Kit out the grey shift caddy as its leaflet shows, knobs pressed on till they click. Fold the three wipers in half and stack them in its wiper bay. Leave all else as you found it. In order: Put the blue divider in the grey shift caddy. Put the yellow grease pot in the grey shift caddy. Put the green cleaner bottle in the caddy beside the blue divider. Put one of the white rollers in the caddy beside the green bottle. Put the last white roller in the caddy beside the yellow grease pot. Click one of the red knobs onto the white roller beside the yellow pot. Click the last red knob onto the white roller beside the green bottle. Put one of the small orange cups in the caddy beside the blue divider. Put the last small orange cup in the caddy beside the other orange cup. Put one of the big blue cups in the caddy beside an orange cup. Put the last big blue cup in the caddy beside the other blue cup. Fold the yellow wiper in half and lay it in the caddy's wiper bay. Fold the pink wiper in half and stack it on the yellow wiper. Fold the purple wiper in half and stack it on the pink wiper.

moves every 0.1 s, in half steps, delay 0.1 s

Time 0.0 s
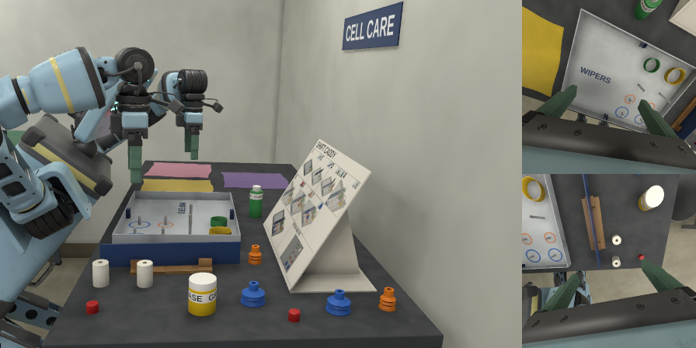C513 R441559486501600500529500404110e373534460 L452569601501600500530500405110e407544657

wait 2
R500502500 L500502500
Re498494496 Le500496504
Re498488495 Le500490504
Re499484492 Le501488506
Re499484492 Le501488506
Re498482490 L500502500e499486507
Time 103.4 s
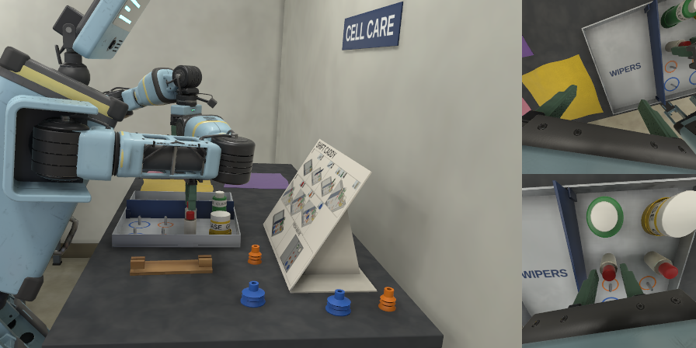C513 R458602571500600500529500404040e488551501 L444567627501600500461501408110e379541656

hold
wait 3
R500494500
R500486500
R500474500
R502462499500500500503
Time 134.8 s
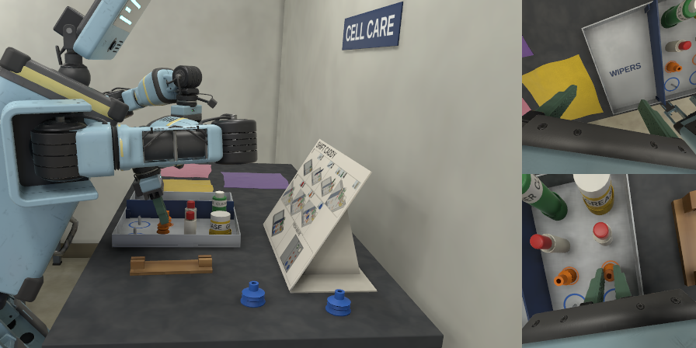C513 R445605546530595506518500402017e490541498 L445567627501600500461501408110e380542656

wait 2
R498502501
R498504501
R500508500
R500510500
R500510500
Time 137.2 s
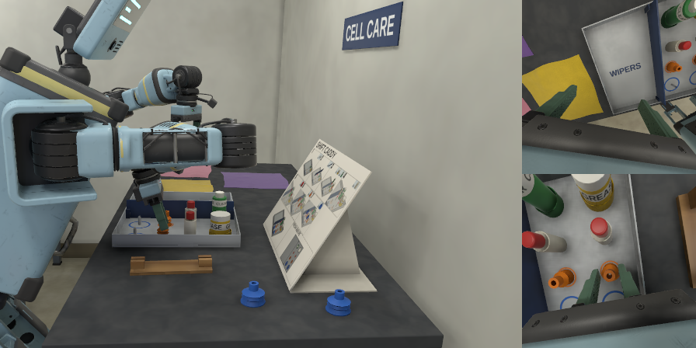C513 R445608546530595506518500402033e489543498 L445567627501600500461501408110e380542656

R500472500
R500456500500500500503
R505440496
R511434491
R530444474498494505500
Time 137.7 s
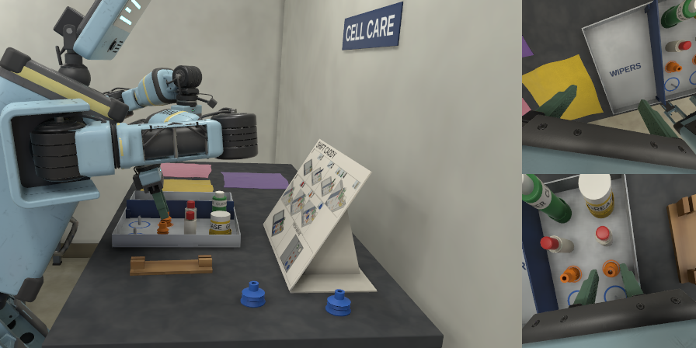C513 R445598546530595506518501402039e490537497 L445567627501600500461501408110e380542656

R549462459495490509503
R562478448496486511500
R565490445496486511500e521502384
R565494445496486511500e513504381
R563494444496486511500
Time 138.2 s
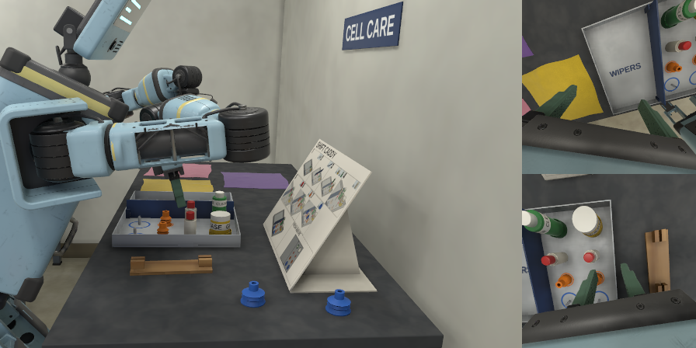C513 R458588535522597506527500404042e496533472 L445567627501600500461501408110e380542656

R563496439496486511500
R562496438498486510503
R559496437498482505500
R559498435498476501500
R556500434498474501500
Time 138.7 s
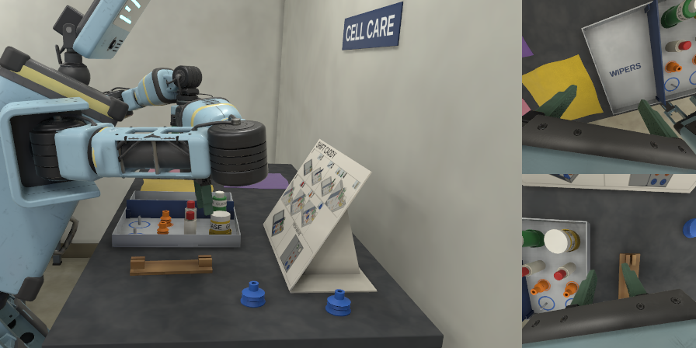C513 R476587517512599506541501409045e493537441 L445567627501600500461501408110e379542656

R555500432500476500500
R553502431499476498500
R553502431499474498500e454500424
R553502431500474500500
R553500431500476500500
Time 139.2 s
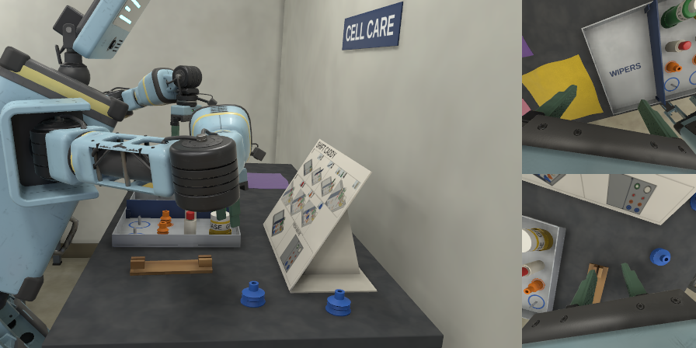C513 R491587498511599509562500421045e482540417 L445567627501600500461501408110e379542656

R555502432500476500500
R558504433500474500500
R559506437499474498500
R558506444501474497500
R560506447502472499500
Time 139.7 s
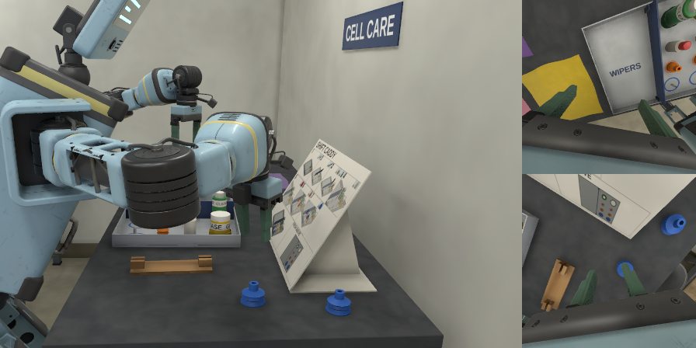C513 R506588479509599512579500438045e470542403 L445567627501600500461501408110e379542656

R561506449502472499500
R561508451503472497500
R562508453503472497500
R565508454504472498500
R564510457504472498500
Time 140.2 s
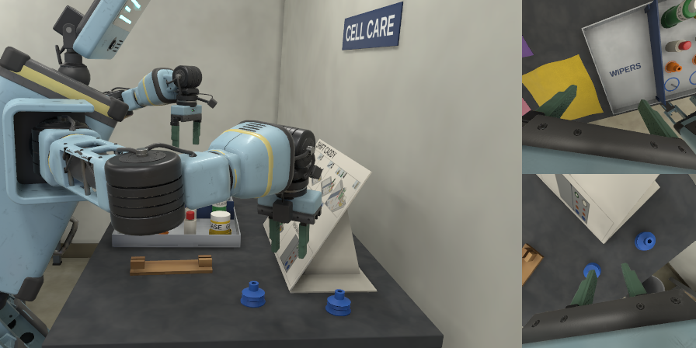C513 R522590464506598516592501461045e467543400 L445567627501600500461501408110e379542656

R561512460503472497500
R561514469503472497500
R557522490502480499500e530500528
R554528509502490499500e535498535
R543528523499496498500
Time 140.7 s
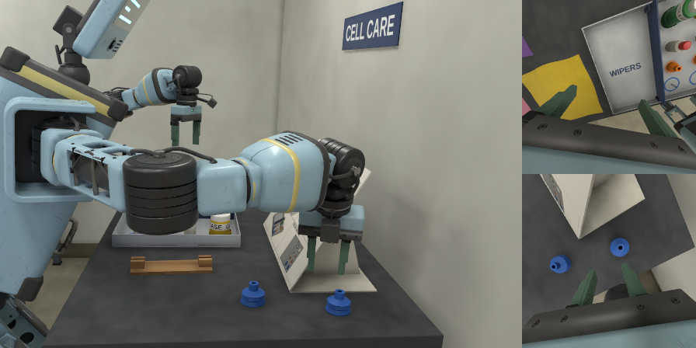C513 R539594455502598520599501484045e472544404 L444567627501600500461501408110e379542656

R527526527
R516520521
R509512511
R505506507
hold
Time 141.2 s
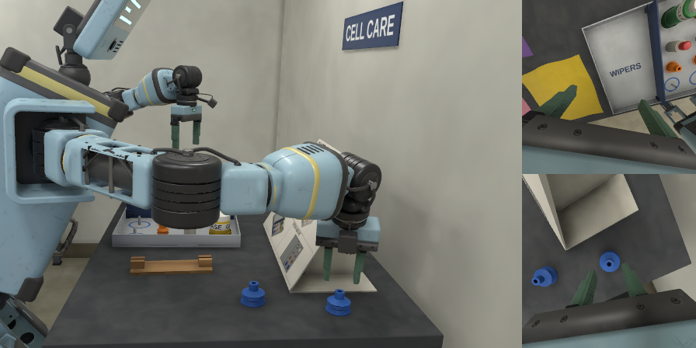C513 R546600460502598520599500486045e478545411 L445567627501600500461501408110e380542656

hold
hold
R500502500
R501508502502500499497
R502516504
R500522504500500500500
